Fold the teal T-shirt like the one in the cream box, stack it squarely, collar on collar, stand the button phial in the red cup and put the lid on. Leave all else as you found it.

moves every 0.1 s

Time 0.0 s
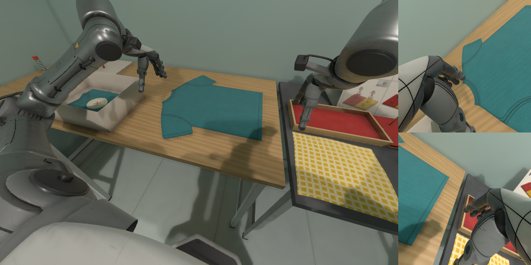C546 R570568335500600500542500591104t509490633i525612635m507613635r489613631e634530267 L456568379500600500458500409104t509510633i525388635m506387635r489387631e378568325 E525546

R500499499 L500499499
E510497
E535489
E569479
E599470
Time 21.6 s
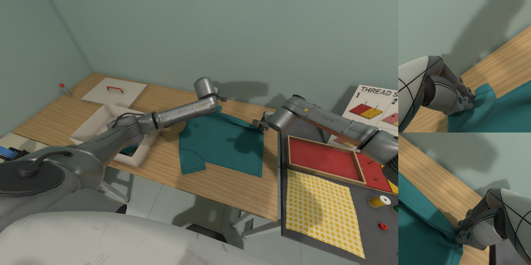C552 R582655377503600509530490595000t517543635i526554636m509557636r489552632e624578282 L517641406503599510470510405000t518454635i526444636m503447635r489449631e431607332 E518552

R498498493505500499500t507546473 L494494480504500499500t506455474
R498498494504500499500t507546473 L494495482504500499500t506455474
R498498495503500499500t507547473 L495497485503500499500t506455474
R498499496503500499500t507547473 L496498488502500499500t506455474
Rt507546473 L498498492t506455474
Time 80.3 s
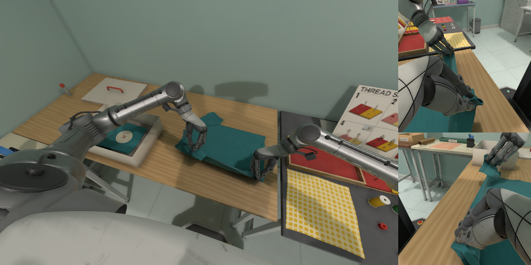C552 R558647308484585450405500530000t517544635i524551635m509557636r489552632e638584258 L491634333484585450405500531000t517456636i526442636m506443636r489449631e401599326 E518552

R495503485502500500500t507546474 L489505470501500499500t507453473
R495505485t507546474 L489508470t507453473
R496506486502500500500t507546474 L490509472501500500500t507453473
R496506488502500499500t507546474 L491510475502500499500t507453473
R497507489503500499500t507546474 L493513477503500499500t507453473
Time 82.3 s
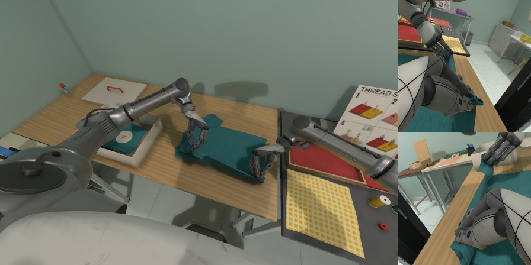C552 R559648309476564427405500531000t517544635i524551635m509557636r489551632e632588266 L492635337477564426405500530000t517456636i526442636m506443636r489449631e411600331 E518552

R503502507497499501500t507546474 L508509520498501501500t507453473
R502503506498500500500t507546474 L507509517t507453473
R502503505t507546474 L505510514500500500500t507453473
R501503503500500500500t507546474 L504511512t507453473
R501503502t507546474 L503512510t507453473
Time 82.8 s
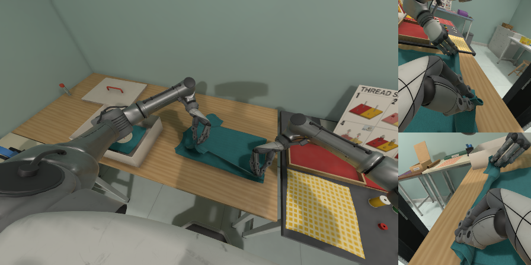C552 R560649313476562425405500531000t517544635i524552635m509557636r489551632e629590270 L496640346476561425405501530000t517456636i526442636m506443636r489449631e422600334 E518552

R501503502t507546474 L502512508t507453473
R500503502t507546474 L502511506t507453473
R500503501t507546474 L502510504t507453473
R500502500t507546474 L501509503t507453473
R500502499t507546474 L500508502t507453473
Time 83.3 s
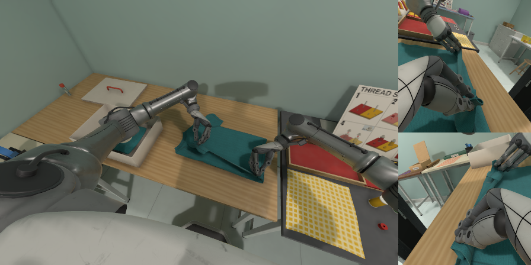C552 R560651314476562425405500530000t517545635i524552635m509557636r489551632e627591271 L497647350476562425405500530000t517456636i526442636m506443636r489449631e427601335 E518552

R500502499t507546474 L500507501t507453473
Rt507546474 L500507501t507453473
R500501499t507546474 L500506501t507453473
R500501499t507546474 L500505500t507453473
R500501499t507546474 L500505499t507453473
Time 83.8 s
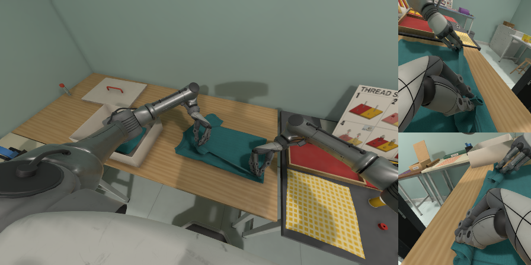C552 R561652314476562425405500530000t517545635i524552635m509557636r489551632e627591271 L497651351476562425405500530000t517456636i526442636m506443636r489449631e430602335 E518552

Rt507546474 L499504499t507453473
R499500499t507546474 L499502499t507453473
Rt507546474 Lt507453473
Rt507546474 Lt507453473
Rt507546474 Lt507453473
Rt507546474 Lt507453473
Rt507546474 Lt507453473
Rt507546474 Lt507453473
Rt507546474 Lt507453473
Rt507546474 Lt507453473
Rt507546474 Lt507453473
Rt507546474 L499499499t507453473
Rt507546474 Lt507453473
Rt506543476i495481490m496485492r500501500 Lt507453473
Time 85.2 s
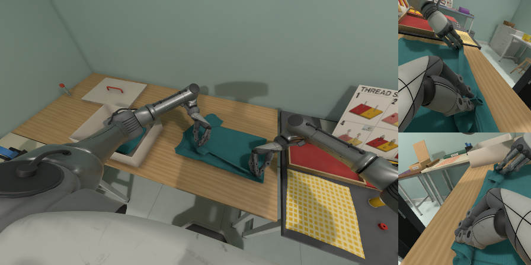C552 R560653314476562425405500530000t517545635i524552635m509557636r489552632e627591271 L497652351476562425405500530000t517456636i526442636m506443636r489449631e430603335 E518552

Rt502525488i498494496m497496496r500508500 Lt507453473
Rt499496498i500512501m498509499r500515501 Lt507453473
Rt497483499i501518501m499515499r500517500 Lt507453473
Rt497479500i501517501m499516500r500511499 Lt507453473
Rt497484500i500512500m499510500r500509499 Lt507453473
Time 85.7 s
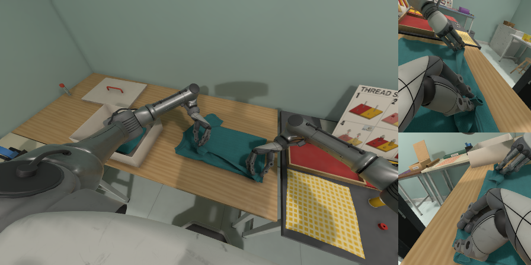C552 R560653314476562425405500530026t515529634i525570636m507573635r489569631e627591271 L497652351476562425405500530000t517456636i526442636m506443636r489449631e430603335 E518552

Rt499495500m499503500 Lt507453473
Lt507453473
Rm500499500 Lt507453473
R500499500 Lt507453473
Lt507453473
R500498501 Lt507453473
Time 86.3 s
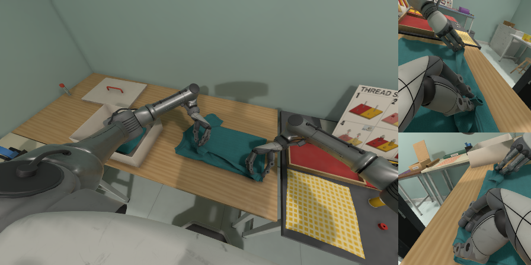C552 R561653314476562425405500530030t515527634i525574635m506574635r489574631e626591271 L497652351476562425405500530000t517456636i526442636m506443636r489449631e430603335 E518552

R500498501 Lt507453473
R500498502 Lt507453473
R501497503501500500500 Lt507453473
R501495505503500499500 Lt507453473
R502492506505500498500 Lt507453473
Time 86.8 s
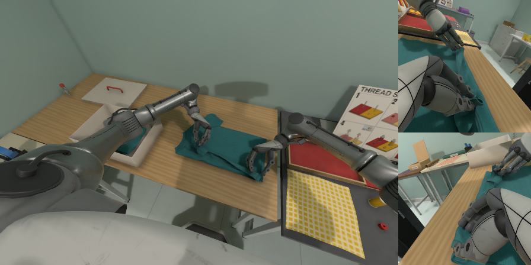C552 R561652316476562425405500530030t515527634i525574635m506574635r489574631e626591272 L497652351476562425405500530000t517456636i526442636m506443636r489449631e430603335 E518552

R503490508505500498500 Lt507453473
R503489509504500499500 Lt507453473
R503490509504500499500 Lt507453473
R503490509504500499500 Lt507453473
R502491507503500499500 Lt507453473
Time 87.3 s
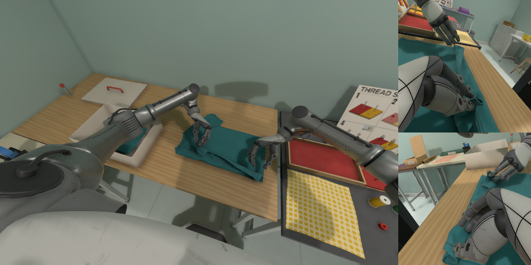C552 R563648321478569431405500530030t515527634i525574635m506574635r489574631e627587273 L497652351476562425405500530000t517456636i526442636m506443636r489449631e430603335 E518552

R501493504502500499500 Lt507453473
R501497501 Lt507453473
R500499500 Lt507453473
Lt507453473
Lt507453473
R500499499500501500500t500503500i500498500m500497500r500497500 Lt507453473
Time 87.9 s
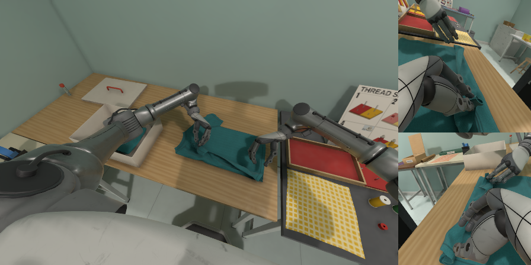C552 R563646323478571433405500530030t515527634i525574635m506574635r489574631e628586274 L497652351476562425405500530000t517456636i526442636m506443636r489449631e430603335 E518552

R500498498501502500500t501507498i500497499m500498499 Lt507453473
R500497497502503500500t500501500i501500500m500499500r500499500 Lt507453473
R499497497503504500500t500499500i500501500r500499500 Lt507453473
R499497497503505500500t501513497i499493499m500496499e506496494 Lt507453473
R500497497503505500500t500499500i500501500m500499500 Lt507453473
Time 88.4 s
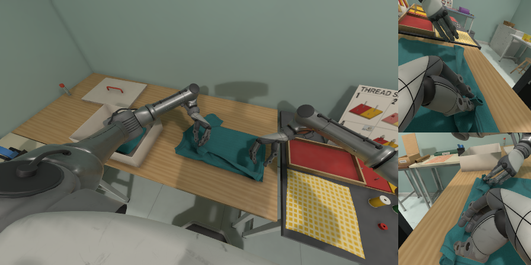C552 R563645323475573436407499536022t516532633i525571635m506571635r489571631e631585270 L497652351476562425405500530000t517456636i526442636m506443636r489449631e430603335 E518552

R500497497504505500500t500499500i500501500 Lt507453473
R500497497504506500500t499493502i501502501m500501501 Lt507453473
R499496497504507500500 Lt507453473
R499497496504508500500 Lt507453473
R499496495505508500500 Lt507453473
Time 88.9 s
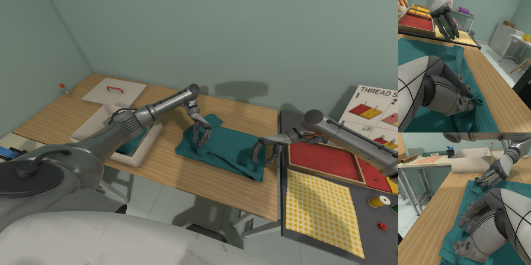C552 R563644322468577445412496546024t515530634i525571635m506571635r489571631e636584263 L497652351476562425405500530000t517456636i526442636m506443636r489449631e431603335 E518552

R499496495505508500500 Lt507453473
R499496495505509500500 Lt507453473
R499496495506510500500 Lt507453473
R499497495506510500500 Lt507453473
R499497495506510500500 Lt507453473
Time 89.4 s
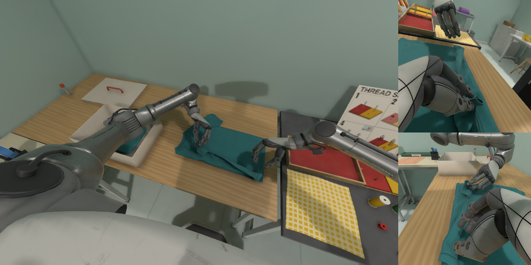C552 R562643320461582458419492559024t515530634i525571635m506571635r489571631e641582252 L497652351476562425405500530000t517456636i526442636m506443636r489449631e431603335 E518552

R498497494506510500500 Lt507453473
R498497494507511500500 Lt507453473
R499498494507511500500 Lt507453473
R498498493507511500500e508493480 Lt507453473
R498498493508512500500 Lt507453473
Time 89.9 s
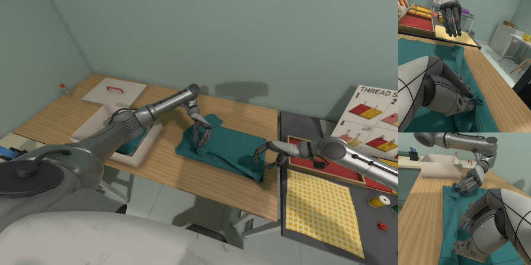C552 R562642319455586476432485572024t515530634i525571635m506571635r489571631e646579241 L497652351476562425405500530000t517456636i526442636m506443636r489449631e431603335 E518552

R498499493508512500500 Lt507453473
R497499493508512500500 Lt507453473
R496500492508513500500 Lt507453473
R495499492508514499500 Lt507453473
R494500491508515497500 Lt507453473
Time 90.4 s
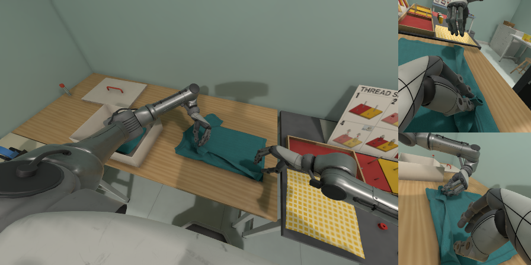C552 R560641316453588501451473583024t515530634i525571635m506571635r489571631e647584225 L497652351476562425405500530000t517456636i526442636m506443636r489449631e431603335 E518552

R494501491508516496500 Lt507453473
R494502492509517495500 L499499499t507453473
R494502492509517495500 Lt507453473
R494503492509517495500 Lt507453473
R495504492508517495500 Lt507453473
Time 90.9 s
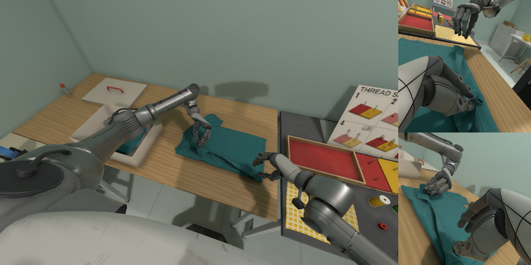C552 R558641313464589527475463589024t515530634i525571635m506571635r489571631e628614202 L497652352476562425405500530000t517456636i526442636m506443636r489449631e431603335 E518552

R494504492508517495500 Lt507453473
R494504492508517494500 Lt507453473
R494505493508517494500 Lt507453473
R494506494508517495500 Lt507453473
R495506494507516495500 Lt507453473
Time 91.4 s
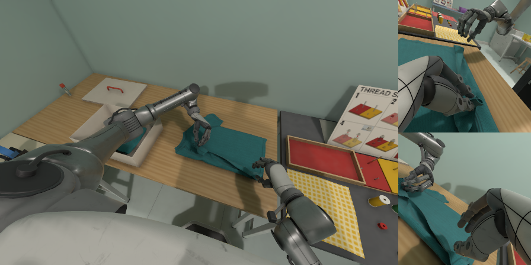C552 R556643311481586547496452587024t515530634i525571635m506571635r489571631e594634184 L497652352476562425405500530000t517456636i526442636m506443636r489449631e431603335 E518552

R495505495507515495500e428516478 Lt507453473
R495506496507515495500e426510481 Lt507453473
R496506496507515496500e427505484 Lt507453473
R497505497506514496500e434500489 Lt507453473
R497505498505513496500e443497494 Lt507453473
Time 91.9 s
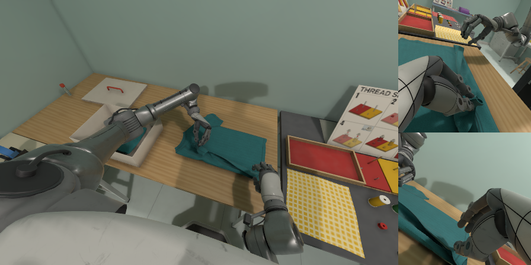C552 R555645309504579561516440578024t515530634i525571635m506571635r489571631e557638174 L497652352476562425405500530000t517456636i526442636m506443636r489449631e431603335 E518552

R497506498503511497500e453496498 Lt507453473
R497506498503510497500e459496500 Lt507453473
R499506499503510497500e465496502 Lt507453473
R499506499503510498500e470495503 Lt507453473
R499506499502509498500e474495504 Lt507453473
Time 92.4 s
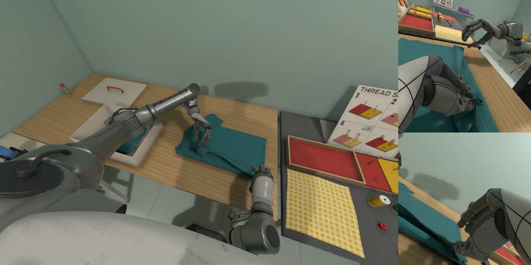C552 R555648309521576562527434570024t515530634i525571635m506571635r489571631e536635174 L497652352476562425405500530000t517456636i526442636m506443636r489449631e432603335 E518552

R499507499502508498500e480496504 Lt507453473
R499507499502507498500e490499504 Lt507453473
R499506499502507498500e499502504 Lt507453473
R499505499502506499500e506504504 Lt507453473
R499504499502505499500e509504504 Lt507453473
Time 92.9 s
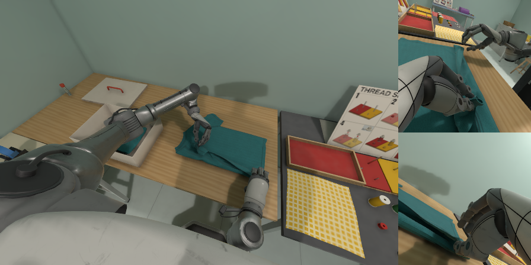C552 R555651309531573561534431564024t515530634i525571635m506571635r489571631e531635175 L497652352476562425405500530000t517456636i526442636m506443636r489449631e432603335 E518552

R499504499501505499500e510505505 Lt507453473
R500504499501505499500e510505506 Lt507453473
R500503500501504499500e509505506 Lt507453473
R500502499501503499500 Lt507453473
Lt507453473
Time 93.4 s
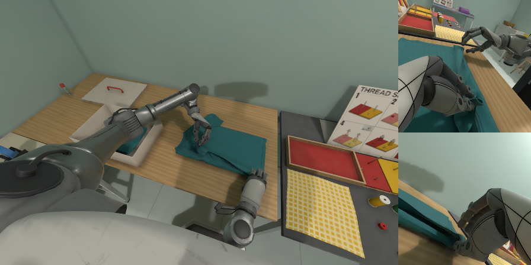C552 R554653309538571560538429560024t515530634i525571635m506571635r489571631e536637177 L497652352476562425405500530000t517456636i526442636m506443636r489449631e431603335 E518552

Lt507453473
Lt507453473
Lt507453473
Lt507453473
Lt507453473
R501500499 Lt507453473
Lt507453473
R501500499 Lt507453473
Lt507453473
Lt507453473
Lt507453473
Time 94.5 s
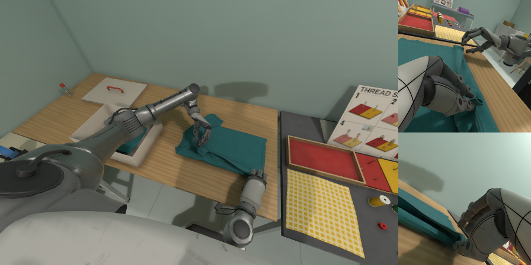C552 R555654309538571560538429559024t515530634i525571635m506571635r489571631e536637177 L497652352476562425405500530000t517456636i526442636m506443636r489449631e432603335 E518552

R500499500e505502503 Lt507453473
R500500502e509504505 Lt507453473
R501500503e510505507 Lt507453473
R501500504e509505508 Lt507453473
R501499505e509505509 Lt507453473
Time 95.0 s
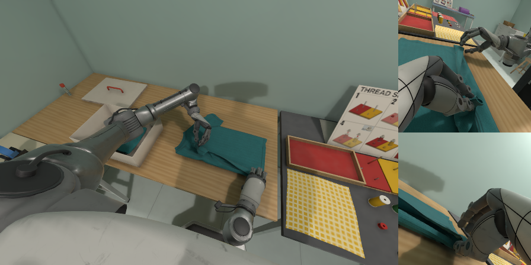C552 R555654311538570560538429559024t515530634i525571635m506571635r489571631e540638179 L497652352476562425405500530000t517456636i526442636m506443636r489449631e431603335 E518552

R502499505e509505509 Lt507453473
R503499505e510505509 Lt507453473
R503500505e510504510 Lt507453473
R503500505e511504510 Lt507453473
R503499505e511504510 Lt507453473
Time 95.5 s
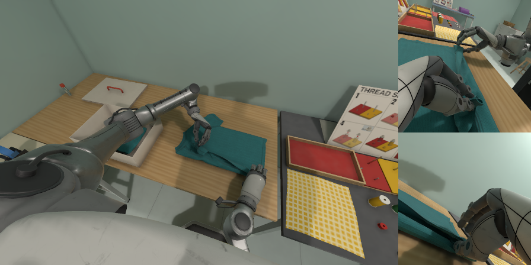C552 R556654314538570560538429559024t515530634i525571635m506571635r489571631e546641183 L497652352476562425405500530000t517456636i526442636m506443636r489449631e431603335 E518552

R502499503e511504508 Lt507453473
R501499502e510503507 Lt507453473
R501499501e507502505 Lt507453473
R501499500e503501504 Lt507453473
Lt507453473
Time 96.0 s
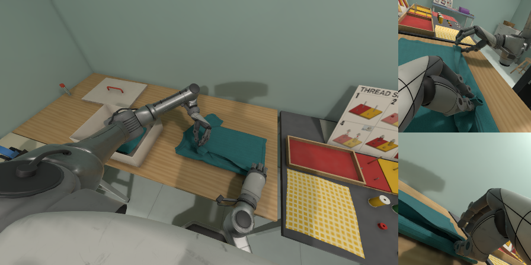C552 R556654315538571560538429559024t515530634i525571635m506571635r489571631e550642186 L497652352476562425405500530000t517456636i526442636m506443636r489449631e431603335 E518552

Lt507453473
Lt507453473
Lt507453473
Lt507453473
Rt500503500i500497500m500497500r500497500 Lt507453473
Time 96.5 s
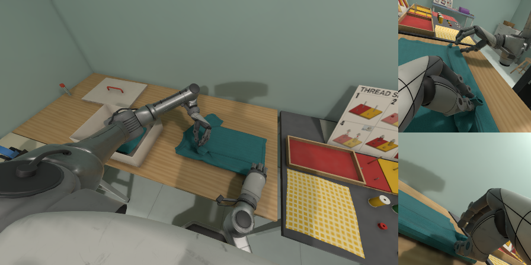C552 R556654315538571560538429559024t515530634i525571635m506571635r489571631e550642186 L497652352476562425405500530000t517456636i526442636m506443636r489449631e431603335 E518552

R500501498t501505500i500495500m500495500r500495500e505501502 Lt507453473
R499502497t501505500i500495500m500495500r500495500e510502503 Lt507453473
R499502497t501504500i500495500m500495500r500495500e512502504 Lt507453473
R499501497t501504500i500495500m500495500r500495500e511501504 Lt507453473
R499501497t501504500i500494500m500495500r500495500e511501504 Lt507453473
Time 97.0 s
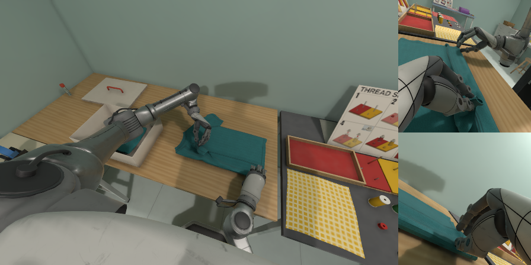C552 R556655314538570560538429559009t516537634i525563636m506563636r489563631e555642186 L497652352476562425405500530000t517456636i526442636m506443636r489449631e431603335 E518552

R499502497t501504500i500494500m500495500r500495500e511501504 Lt507453473
R499502498t501504500i499494500m500495500r500495500e511501504 Lt507453473
R499501498t501504501i499494500m500494500r500495500e509500504 Lt507453473
R500500498t501504500i500494499m500494500r500495500e505500503 Lt507453473
Rt501505500i500494499m500494500r500495500 Lt507453473
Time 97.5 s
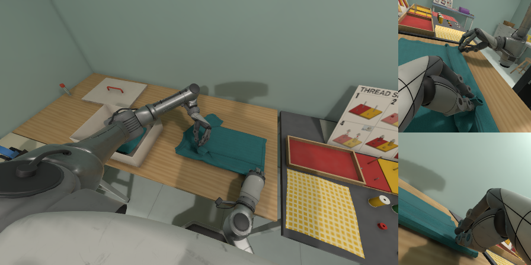C552 R555656314538571560538429559000t517543635i525554636m507554636r489555632e560643187 L497652352476562425405500530000t517456636i526442636m506443636r489449631e431603335 E518552

Rt501506500r500496500 Lt507453473
Rr500497500 Lt507453473
Rt501507499i499497499m500497499 Lt507453473
Rt502519493i497490496m499494497 Lt507453473
Rt504533484i495483492m499490494 Lt507453473
Rt506545473i492475486m498486491 Lt507453473
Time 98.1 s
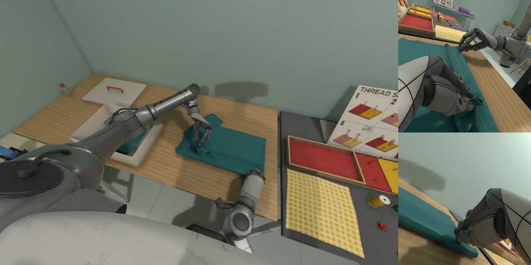C552 R555656314538571560538429559000t518545635i525553635m506552636r489551632e560643187 L497652352476562425405500530000t517456636i526442636m506443636r489449631e431603335 E518552

Rt506543474 Lt507453473
Rt506541475 Lt507453473
Rt499496500i499498499m499503500r500502500 Lt507453473
Ri499501500m498505501r500504500 Lt507453473
Rt499496500i499502500 Lt507453473
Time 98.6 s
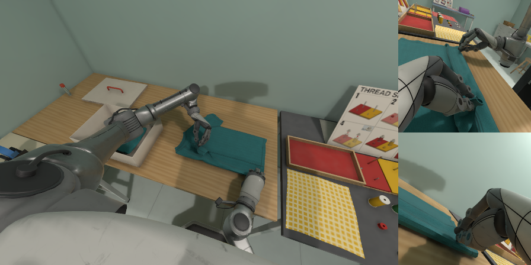C552 R555656314538571560538429559000t518546634i526555636m506552635r489553631e560643187 L497652352476562425405500530000t517456636i526442636m506443636r489449631e431603335 E518552

Rt503512495i498494497m499500499 Lt507453473
Lt507453473
R500499499t501506498i499497499m500499499 Lt507453473
R499497498499499500500t500501499i499498499e506501502 Lt507453473
R498495497499498501500m501500500e509500501 Lt507453473
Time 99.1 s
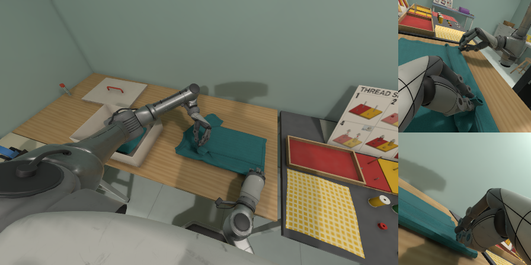C552 R555655314538571560538429560000t518547633i526556636m505554635r489555632e561643188 L497652352476562425405500530000t517456636i526442636m506443636r489449631e431603335 E518552

R498493496499497501500i500498499e507499499 Lt507453473
R497492496499497500500i500498500 Lt507453473
R495491497499496501500m500499500 Lt507453473
R494490497499495501500 Lt507453473
R493491497498495501500 Lt507453473
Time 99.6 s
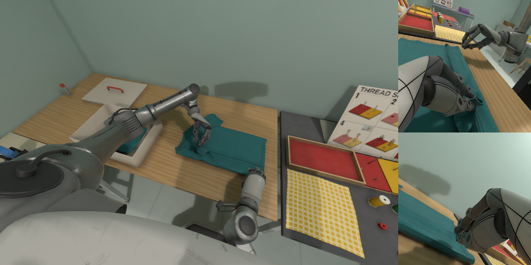C552 R553651312532573560534432565000t518546633i526556636m506554635r489555632e563642186 L497652352476562425405500530000t517456636i526442636m506443636r489449631e431603335 E518552

R492493497498495501500i499498499 Lt507453473
R489496499498493501500t501503500 Lt507453473
R486498500498492501500i499498499 Lt507453473
R480498502497491501500 Lt507453473
R475498504497490500500 Lt507453473
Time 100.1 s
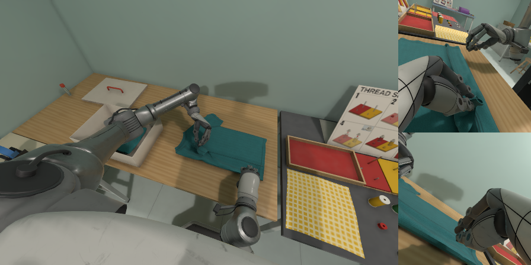C552 R544649313522577560525436572000t518546634i526556636m506554635r489555632e563642186 L497652352476562425405500530000t517456636i526442636m506443636r489449631e431603335 E518552

R469498507497489500500e500505515 Lt507453473
R464498510497489501500e504506523 Lt507453473
R459498512497489501500e500507527 Lt507453473
R456499513496488501500e492506527 Lt507453473
R454499514496488501500e487506528 Lt507453473
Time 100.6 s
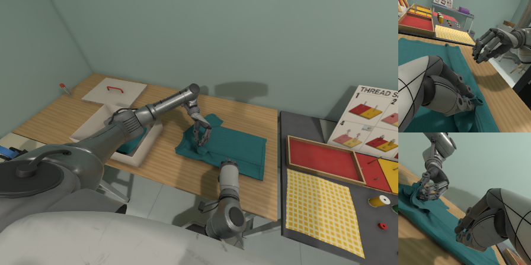C552 R522649319510580559510440580000t518546634i526556636m506554635r489555632e562645197 L497652352476562425405500530000t517456636i526442636m506443636r489449631e431603335 E518552

R453498515496488501500e487506530 Lt507453473
R455498516496488502500e488505532 Lt507453473
R458498516497487502500e490503532 Lt507453473
R462498515497487501500e494502532 Lt507453473
R467498514497489501500e496501531 Lt507453473
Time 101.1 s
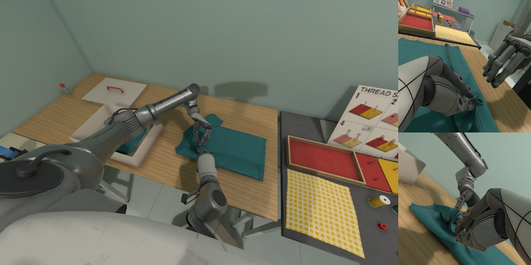C552 R499649327496584554493446584000t518546634i526556636m506554635r489555632e556647213 L497652352476562425405500530000t517456636i526442636m506443636r489449631e431603335 E518552

R473501514497491501500 Lt507453473
R478503515497493501500 Lt507453473
R481507516498495500500 Lt507453473
R485509516499496500500 Lt507453473
R489510514499496500500 Lt507453473
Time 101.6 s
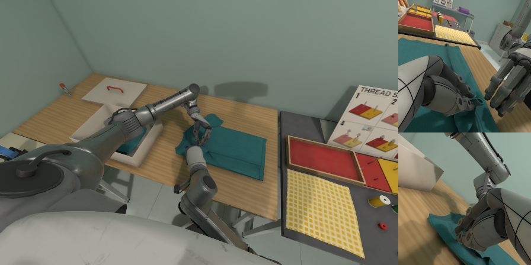C552 R488653336491586550484449584000t518546634i526556636m506554635r489555632e552646225 L497652351476562425405500530000t517456636i526442636m506443636r489449631e432603335 E518552

R493509512499496501500 Lt507453473
R497507508499498501500 Lt507453473
R500506505 Lt507453473
R500505503 Lt507453473
R500505502t503514495i497488496m500493498r500496500 Lt507453473
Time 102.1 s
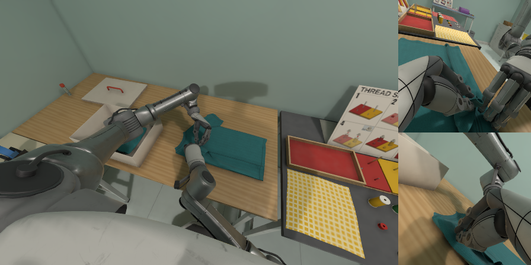C552 R486657340489587549482450585000t518546634i526556636m506554635r489555632e552646229 L497652351476562425405500530000t517456636i526442636m506443636r489449631e431603335 E518552

R500504502t506529486i495480491m499488495 Lt507453473
R500504502t509541476i492473486m499485492 Lt507453473
R501502501t509540477 Lt507453473
R501502500t505538478i493471485m500493496 Lt507453473
R501502500t505535478 Lt507453473
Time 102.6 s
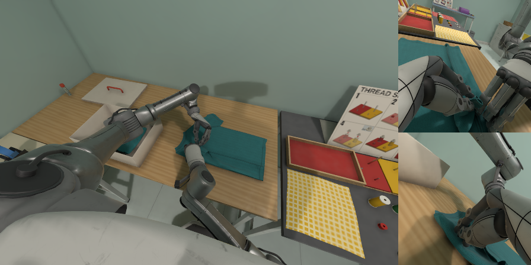C552 R486659341489587549482450585000t519554632i527558637m505541629r489551632e552646230 L497652351476562425405500530000t517456636i526442636m506443636r489449631e431603335 E518552

Rt504534478 Lt507453473
Rt504534478 Lt507453473
Rt504534478 Lt507453473
Rt504534479 Lt507453473
Rt504534478 Lt507453473
Rt504534478 Lt507453473
Rt504534478 L501499501t507453473
Rt504534478 L502499503t507453473
Rt504534478 L502499506t507453473
Rt504534478 L503499508t507453473
